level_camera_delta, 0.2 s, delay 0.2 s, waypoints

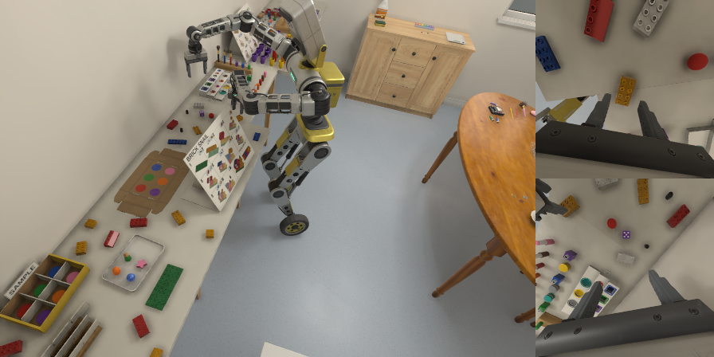R -297 881 1537, 1 100 0, -84 0 -54, 80. L -68 1037 1451, 0 100 -1, -79 1 61, 48. Base. Camera 1892, 7 74 67, 100 -10 0

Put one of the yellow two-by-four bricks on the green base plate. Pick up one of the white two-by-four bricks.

R490620510501545501500 L498528502501505500500 B500500500
